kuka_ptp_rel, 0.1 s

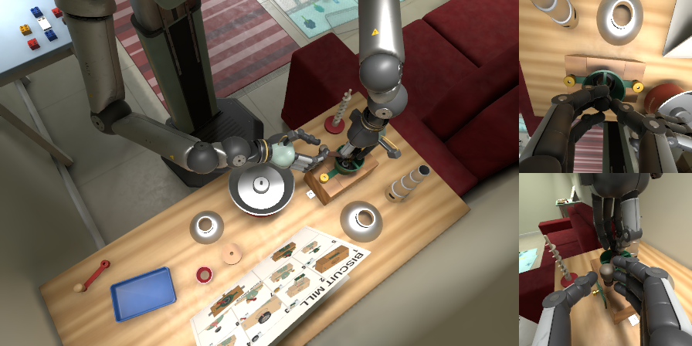R joints 10 24 -17 101 -48 -9 118, 579 -27 191, 50 81 -31, 85 -52 0, 22, tips 0 -21 145, 23 19 147, 0 19 147, -23 19 147. L joints 100 -2 -129 56 -61 30 -126, 651 38 194, 0 -1 -100, -15 -99 1, 21, tips 0 15 143, 23 -4 142, 0 -24 147, -23 -6 142. Torso joints 801. Base. Camera 741 -426 977, -26 28 -92, 70 72 2

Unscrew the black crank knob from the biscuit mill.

R: PTP_REL {A1 -0.03, A2 0.00, A3 -0.01, A4 0.06, A5 0.01, A6 -0.04, A7 0.00}
R: GRIP(21.7)
L: PTP_REL {A1 -1.18, A2 0.48, A3 2.93, A4 -0.90, A5 -2.40, A6 -2.33, A7 10.09}
L: GRIP(5.5)
L: SET_thumb({thumb_x 0.0, thumb_y 2.8, thumb_z 3.3})
L: SET_index({index_x 0.0, index_y -1.2, index_z 1.1})
L: SET_ring({ring_x 0.0, ring_y -2.1, ring_z 0.9})
